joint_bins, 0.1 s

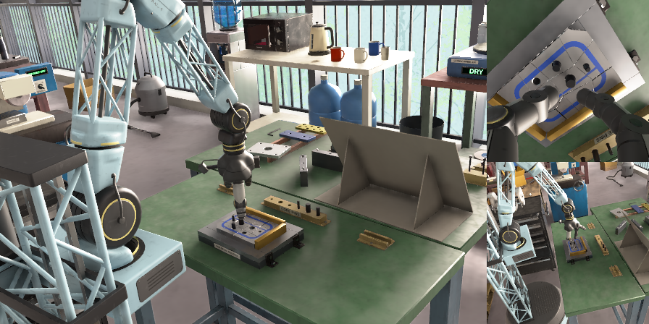R joints 3 12 -6 138 8 27 -54, 479 -59 106, 5 3 -100, 79 61 6, 21, tips 0 -23 176, 30 124 158, 0 21 178, -30 123 158. Torso joints 492. Camera -524 -843 767, 74 56 -38, 57 -82 -9

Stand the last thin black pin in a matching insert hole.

126 135 124 117 130 133 145 39 128 128 128 128 128 128 128 128 128 128 128 128 128
